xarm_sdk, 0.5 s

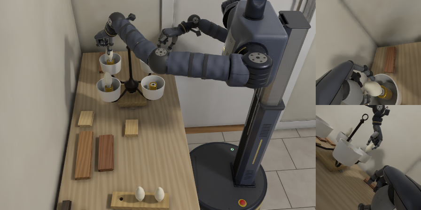R 393 -324 962, 47 24 -85, 76 38 53, 32, tips 15 14 124, 15 79 126, 6 44 74, -10 40 66, -21 39 60. L 653 -147 1067, 0 0 -100, -74 67 0, 10, tips -1 -30 124, 30 -65 125, 6 -45 70, -10 -42 61, -22 -41 56. Base. Camera 390 1093 1894, 2 -72 -69, -100 -2 0
right.set_servo_cartesian([393.2, -324.4, 962.3, 148.0, -0.1, 116.5])
right.set_gripper_position(284)
right.move_thumb(15.2, 14.4, 124.1)
right.move_index(15.3, 79.4, 125.5)
right.move_middle(6.3, 43.6, 74.4)
right.move_ring(-9.9, 40.4, 66.0)
right.move_little(-21.5, 39.3, 59.7)
left.set_servo_cartesian([653.1, -147.2, 1067.0, -180.0, 0.2, -132.4])
left.set_gripper_position(93)
left.move_thumb(-0.6, -29.9, 124.0)
left.move_index(30.1, -65.4, 125.2)
left.move_middle(6.3, -45.3, 69.6)
left.move_ring(-10.1, -42.2, 61.2)
left.move_little(-21.8, -40.9, 55.6)
base.move(0.0, 0.0, 0.0)

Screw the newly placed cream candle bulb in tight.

right.set_servo_cartesian([392.9, -324.2, 962.5, 148.0, -0.1, 116.5])
right.move_thumb(15.4, 14.3, 124.1)
right.move_middle(6.1, 43.5, 74.6)
right.move_ring(-10.0, 40.2, 65.5)
right.move_little(-21.1, 39.6, 59.6)
left.set_servo_cartesian([652.7, -147.9, 1067.4, -180.0, 0.2, -132.5])
left.set_gripper_position(0)
left.move_thumb(15.5, -40.3, 120.5)
left.move_index(16.4, -54.6, 121.6)
left.move_middle(6.3, -45.3, 69.7)
left.move_ring(-10.1, -42.2, 60.8)
left.move_little(-21.1, -41.0, 54.8)
base.move(-0.1, 0.0, 0.0)
